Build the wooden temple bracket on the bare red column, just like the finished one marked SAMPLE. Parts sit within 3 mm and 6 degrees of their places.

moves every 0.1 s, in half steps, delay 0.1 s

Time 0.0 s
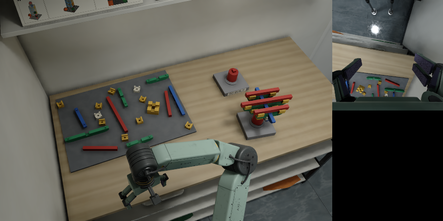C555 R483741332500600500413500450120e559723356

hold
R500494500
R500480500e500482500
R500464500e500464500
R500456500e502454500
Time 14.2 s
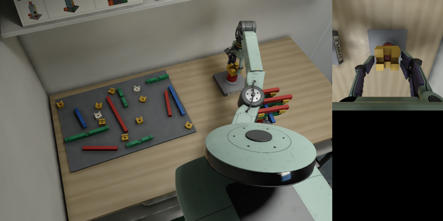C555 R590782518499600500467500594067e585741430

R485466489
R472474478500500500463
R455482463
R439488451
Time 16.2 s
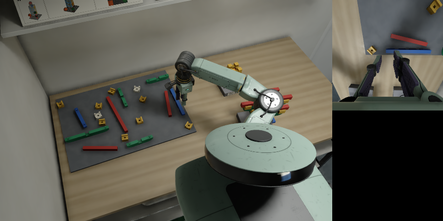C555 R516780458500600500464500593030e598732419

R413520431
R413522429
R415524432
R415526432498498500500
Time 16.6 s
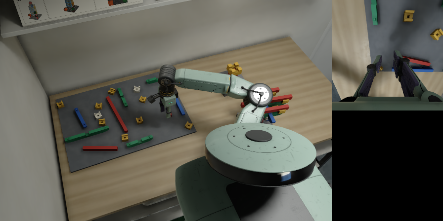C555 R498785444500600501463500593030e588730425

R417530434
R421532436500498502500
R432534445
R441536454
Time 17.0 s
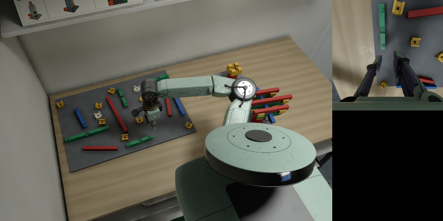C555 R482791430500600500462500592030e574729431

R458538467
R474538478
R487530489
R494522498
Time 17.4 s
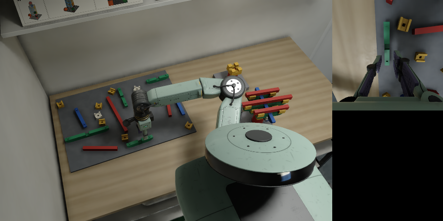C555 R474799423500600500462500592030e564730434

R500512500
R500508500
hold
hold
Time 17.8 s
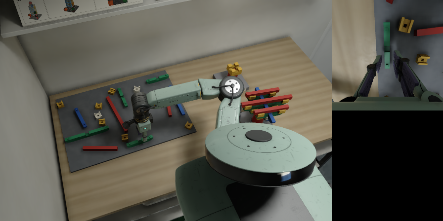C555 R474801423500600500462500592030e563732435

hold
R502514500500498500500
R504530498
R504536498
R502526500
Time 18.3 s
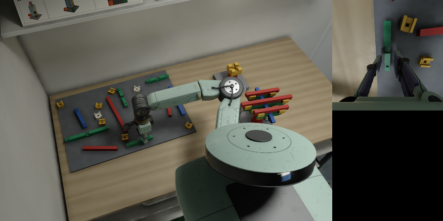C555 R474805423500600500461500592030e563733435

R500514500
hold
hold
R500500500500498500470
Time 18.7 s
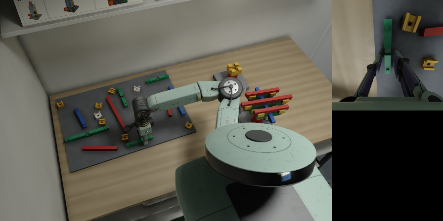C555 R474808423500600500461500592030e563735436

hold
hold
hold
hold
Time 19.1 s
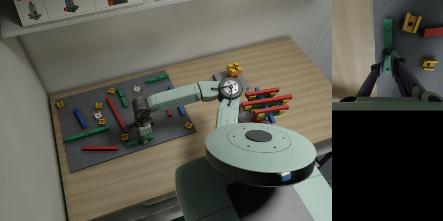C555 R474808423500600500460500592016e563735436

hold
hold
hold
hold
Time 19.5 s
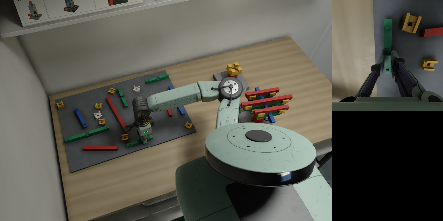C555 R474808423500600500460500592015e563735436

hold
R502482502500508500500
R506462504500514500500
R515444513500524500500
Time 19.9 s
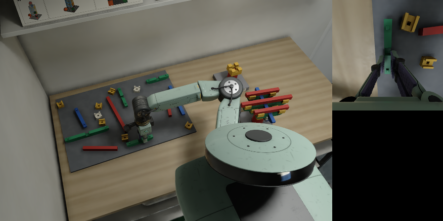C555 R474805423500600500464500593015e563734436

R526438524500532498500e531486488
R538442531498536500500e541502489
R545450537498538500500e547500485
R549458542500540500500e548490479
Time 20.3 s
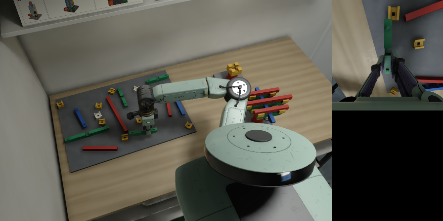C555 R480793428499600500485500599015e570731433

R549464540500540498500
R549470540500540498500
R549474540500540498500
R549476542500540500500
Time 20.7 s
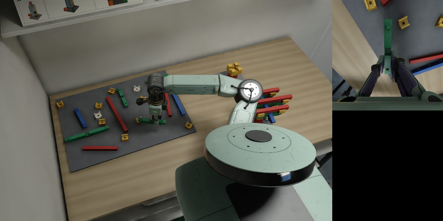C555 R490786437500600500514500599015e579729429

R547478540500538500500e537506485
R547480540500540500500e535520491
R545482537500540500500e531514488
R545484537500538498500e527500484
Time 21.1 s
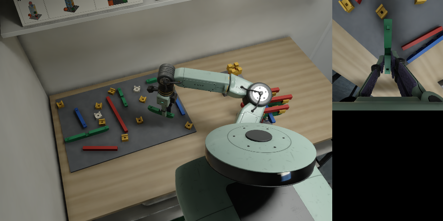C555 R500782445499600499541501591015e587729425

R547484540502540498500e526490480
R545486537502540500500e524488480
R545486537500540500500
R545486537500540500500
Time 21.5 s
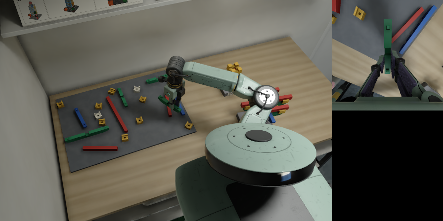C555 R509779453499600500565500576015e593728421

R543488537500538500500
R543490537500538500500
R546490535500538498500
R546490535500540498500
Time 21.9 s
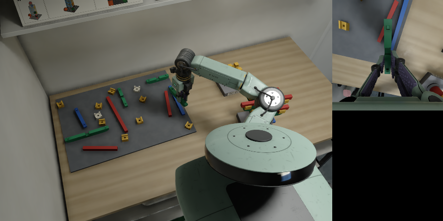C555 R518776461499600500583501555015e597726418

R545490537502540500500
R545490537502540500500
R545492537500540500500
R543492537500538498500
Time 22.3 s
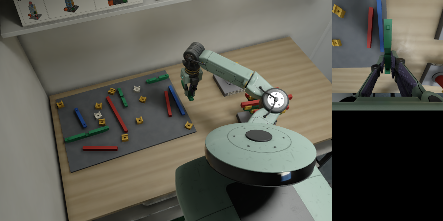C555 R528774468499600500596501529015e600724414

R545492537500540498500
R545492537502540500500
R545494537502540500500
R545492537500540500500e506518504
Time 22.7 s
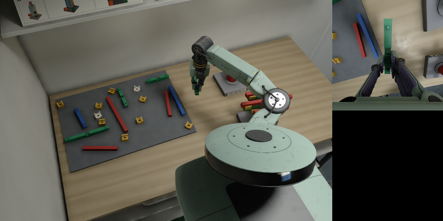C555 R537773476500600500600500501015e601723413

R545494537500538500500e505524508
R545496537500538500500e501516508
R547494540500538498500
R547494540500540498500
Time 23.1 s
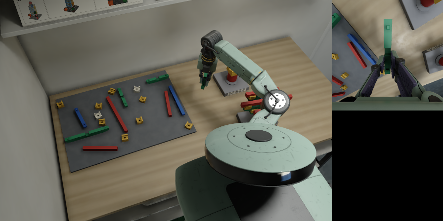C555 R547771484499600500596500473015e601726414

R547496540502540498500
R547496540502540498500
R551496542502540500500
R551496542500538500500
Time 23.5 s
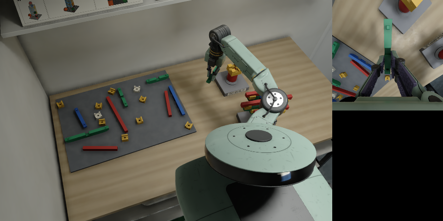C555 R556770493500600500585500447015e600725415

R551498542500538500500
R553498544500540498500
R555500546502540498500
R559500548502540498500
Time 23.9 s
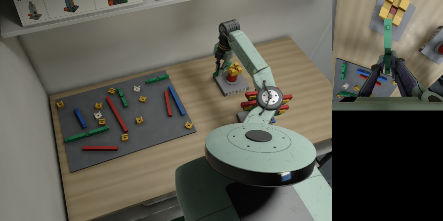C555 R567770502500600499567500426015e597726417

R559502548502538498500
R557504548502536498500
R553508546500532498500
R543512537500526500500
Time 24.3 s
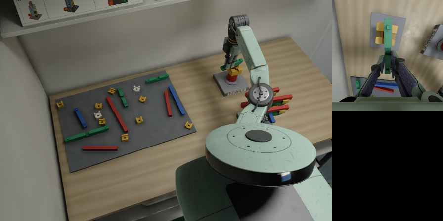C555 R579771512500600500545500410015e590729423

R530514526502520500500
R517514513
R506512506502504498500
R500510502
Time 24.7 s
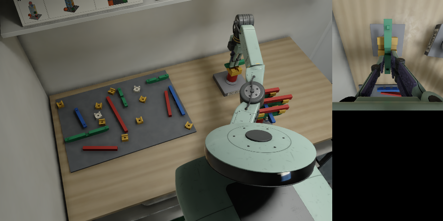C555 R585773516500600500534500406015e584732428

hold
hold
R500500500
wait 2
R498502500
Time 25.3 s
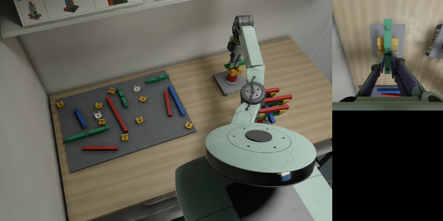C555 R585774516500600501534500406015e585732428

R498506498
R498508498
R500508500
R500508500
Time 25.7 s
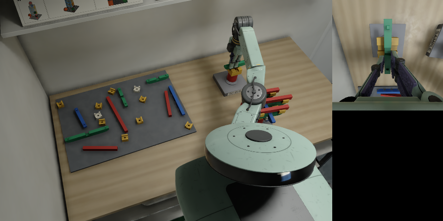C555 R584776516500600501534500406015e586733427

R500508500
R500508500
R500508500
R500510500
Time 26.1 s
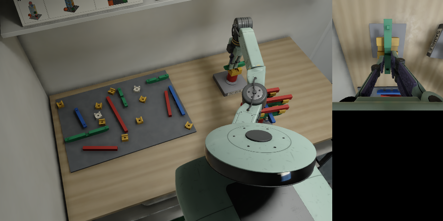C555 R584777516500600501534500406015e586733427

R500510500
R502510500
R502508500
R500506500
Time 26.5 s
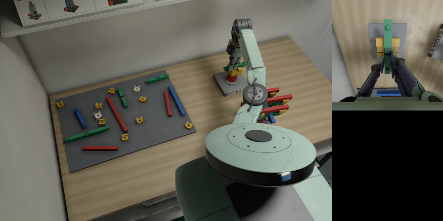C555 R584779516500600501534500406015e587734427

hold
hold
R498502500
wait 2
R498502500498500500510
hold
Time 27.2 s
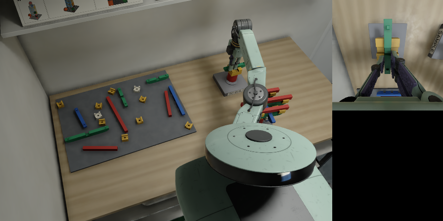C555 R584779516501600501534500406015e588734427

R498500500500500500500
hold
hold
hold
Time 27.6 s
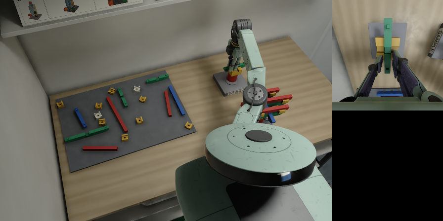C555 R584779516501600500534500406025e587734427

R500484500
R500468500
R494460498500498500500
R484468495500496500500
R465478487500492500500
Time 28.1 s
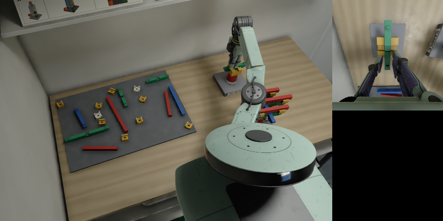C555 R584774516501600500534500406025e585732427

R445484480500488500505
R424490472500484500500e517476481
R406496467500480500500e513476483
R397500462500476500500
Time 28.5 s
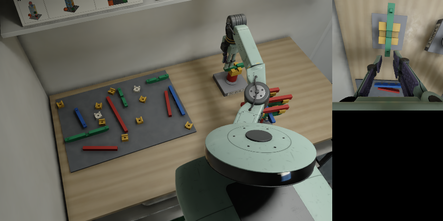C555 R573771512501600501541500409030e588728425

R391502460498474502500
R389504460498472502500
R389506462498472502500
R389508462500470502500
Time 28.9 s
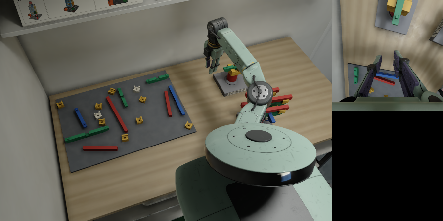C555 R552771504501600501557500418030e588725423

R393510460500470500500
R391510460500470500500
R389510462498470502500
R389512462498468502500
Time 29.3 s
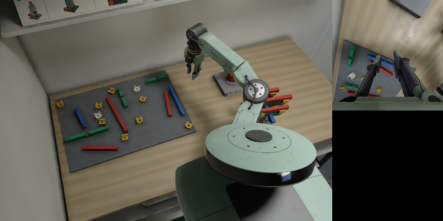C555 R529773496501600501573500432030e584724425

R391514460500466502500
R393512460500468500500
R393512460500468500500
R391514462500466500500
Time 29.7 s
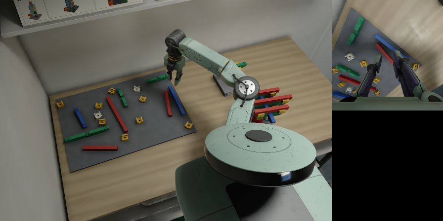C555 R506775487501600501587500450030e575724429

R393516462500466502500
R391516462500466502500
R391514462500468502500
R391514460500468500500
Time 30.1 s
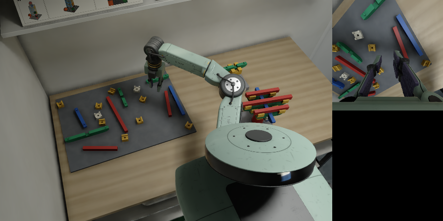C555 R484779479500600501596500473030e561726433

R391516460500466500500
R393518460500466500500
R393518462500468502500
R393518462500470502500
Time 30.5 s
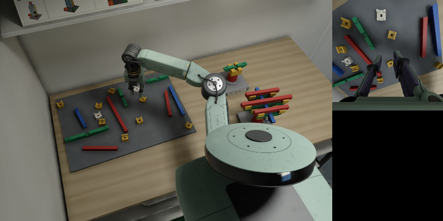C555 R461782471501600500600499496030e544729436

R391520460500470502500
R391522460500470500500
R391522460502470500500
R393522462502470502500
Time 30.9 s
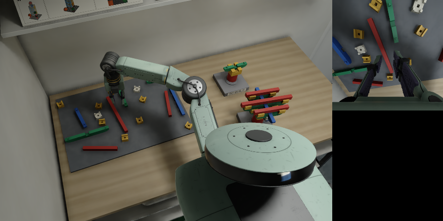C555 R442785463500600500599500516030e524733434

R391524460502472502500
R395526462500474502500
R398526462500476502500
R406528467502478500500
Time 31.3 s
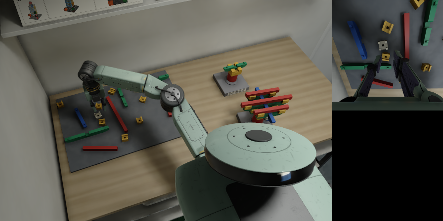C555 R417791454500600499593500537030e503738427

R420528472502482500500
R439526479502486502500
R455526487502490502500
R474524494
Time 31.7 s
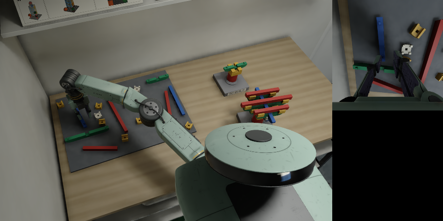C555 R400796448501600499587500550030e483744414

R488522497
R498514502
hold
hold
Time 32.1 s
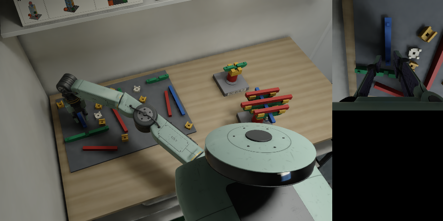C555 R397801447500600500586500552030e479747410

hold
hold
R504516498500498500500
R506530496
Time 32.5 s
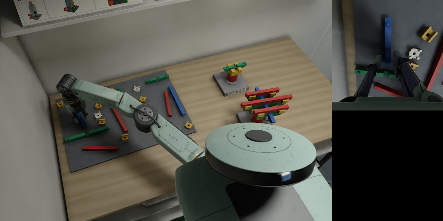C555 R397801447500600500586500552030e480747411

R506536498
R500528500
R500514500
R500504500
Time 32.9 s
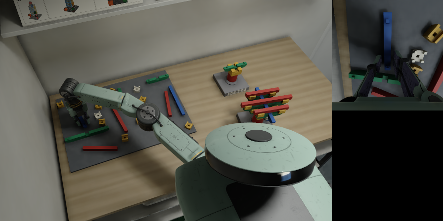C555 R398808446500600500585500552030e482749414

hold
R500500500500500500470
hold
hold
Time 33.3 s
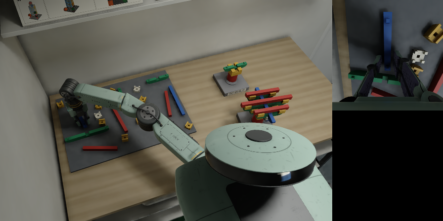C555 R398808446500600500585500552030e482750414

hold
hold
hold
hold
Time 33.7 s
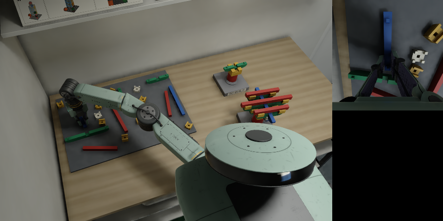C555 R398808446500600500585500552016e482750414

hold
hold
hold
R506486502
R514470505
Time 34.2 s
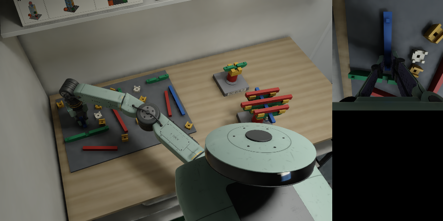C555 R398808446500600500585500552015e482750414

R533458510
R553458516498502500500
R576460526
R592460531498502500500
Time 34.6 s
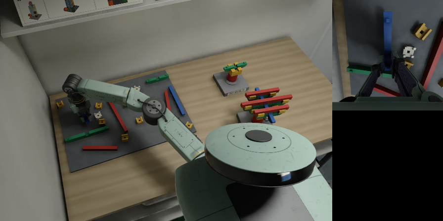C555 R404801448500600501585500552015e490745420

R602462532500502500500
R608464534498504500500
R610466536
R610468536498504498500
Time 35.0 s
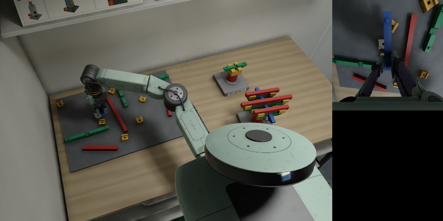C555 R424793455499600501586500550015e511738431

R610470534
R608474534498504498500
R612474536498504500500
R614476536498504500500
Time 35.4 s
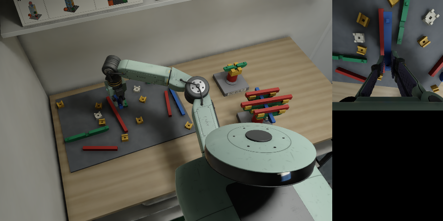C555 R443788461500600501587500549015e532733436

R610476534500504500500
R612476536500504498500
R610476536500504498500
R610480536498504498500
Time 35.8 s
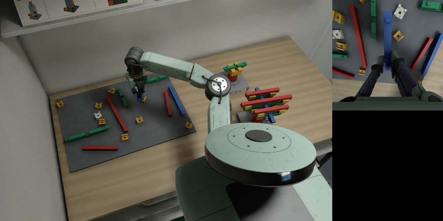C555 R469782470499600501589500546015e553730436

R610480534498504500500
R608480534
R610480534500504500500
R610482534
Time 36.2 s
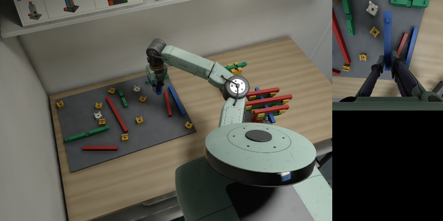C555 R489778476499600500590500544015e569728432

R612482536500504498500
R612482536500504498500
R608484536500504498500
R612484536500504500500
